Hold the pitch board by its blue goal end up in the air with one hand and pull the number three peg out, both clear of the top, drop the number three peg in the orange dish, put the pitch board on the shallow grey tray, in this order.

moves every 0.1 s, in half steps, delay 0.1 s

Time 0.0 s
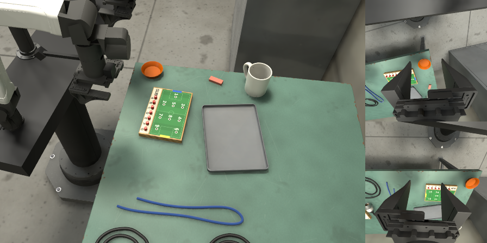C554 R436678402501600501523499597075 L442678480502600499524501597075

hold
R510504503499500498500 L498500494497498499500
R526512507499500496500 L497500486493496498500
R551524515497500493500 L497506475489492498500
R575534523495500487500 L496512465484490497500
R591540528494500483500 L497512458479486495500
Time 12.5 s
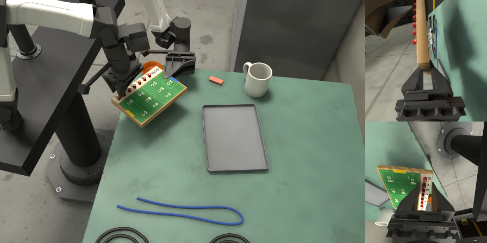C554 R452699418510599513427499568029 L485703439494498400500600498018

hold
hold
hold
R500512494499500503493
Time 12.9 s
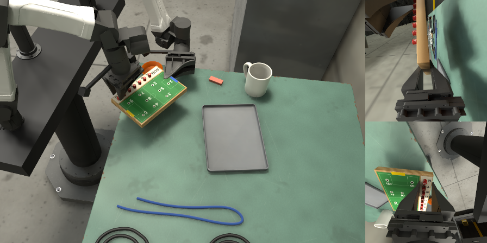C554 R452701418510599513427499568029 L485703439494498400500600498018

hold
hold
R500510496496500501493
hold
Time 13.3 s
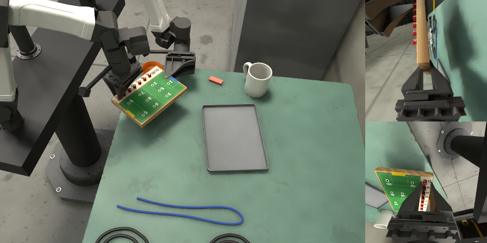C554 R452701418510599512427499568015 L485703439494498400500600498018

R502510495498502501494
hold
R499510498499500503497
hold
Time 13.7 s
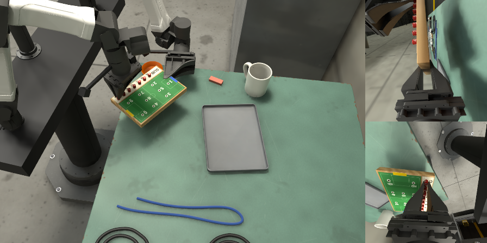C554 R452701417510599512427499569009 L485704439494498400500600498018

hold
R500510496499500503497
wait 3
R501506497498500501500 L506480500
R503500497 L504486500495500498500
R505490496499500498500 L503480501495502493500
R508476499500500496500 L501474504496502489500
R510466498500500494500 L500474504
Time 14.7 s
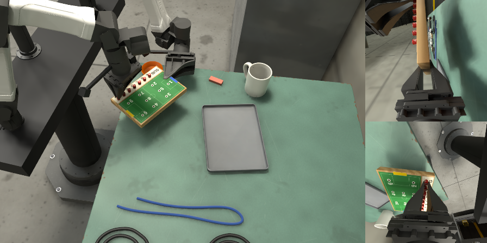C554 R452701417510599512427499568009 L485704439494498400500600498018

R512456498501500491500 L497472503496502489500
R512454498500500489500 L497468503496502489500
R509456496500500489500 L501460502496502489500
R507464495 L501452502
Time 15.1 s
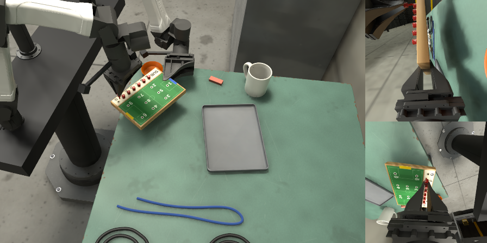C554 R453696417512598513427500568009 L484707440494501400501600501018

R503472497 L503444501
R502478495
hold
hold
